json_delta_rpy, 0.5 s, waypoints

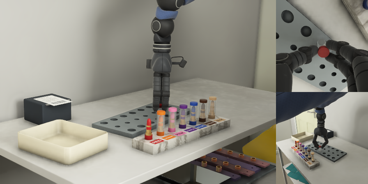R 728 -81 66, -3 6 -100, -50 86 7, 14, tips 0 -19 176, 15 17 177, -15 17 178. Camera 67 1276 472, 47 -85 -24, -87 -49 2

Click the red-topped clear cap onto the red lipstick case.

{"arm": {"position": {"x": -0.8, "y": 1.1, "z": 18.3}, "grip": 0.00, "thumb": {"thumb_x": 0.0, "thumb_y": 8.2, "thumb_z": -2.6}, "index": {"index_x": 0.0, "index_y": -5.4, "index_z": -1.6}, "middle": {"middle_x": 0.0, "middle_y": -7.2, "middle_z": -2.0}}}
